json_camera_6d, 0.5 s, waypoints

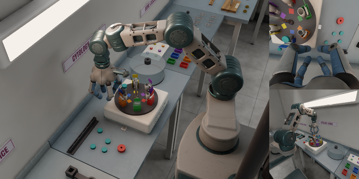R -121 17 1263, 2 72 70, -90 32 -30, 35, tips 0 -27 158, 26 0 157, 0 27 157, -26 0 157. Base. Camera 1055, -1 -72 -69
{"arm": {"position": [-0.121, 0.017, 1.263], "rotation": [0.437, 0.619, -0.653, -0.899, 0.318, -0.301], "gripper": 0.035, "thumb": [0.000, -0.027, 0.158], "index": [0.026, 0.000, 0.157], "middle": [0.000, 0.027, 0.157], "ring": [-0.026, 0.000, 0.157]}, "base": [0.000, 0.000, 0.000]}

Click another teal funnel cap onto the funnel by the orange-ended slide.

{"arm": {"position": [-0.153, 0.150, 1.294], "rotation": [0.232, 0.676, -0.700, -0.973, 0.171, -0.157], "gripper": 0.035, "thumb": [0.000, -0.027, 0.157], "index": [0.027, 0.000, 0.158], "middle": [0.000, 0.027, 0.157], "ring": [-0.027, 0.000, 0.157]}, "base": [0.000, 0.000, 0.000]}
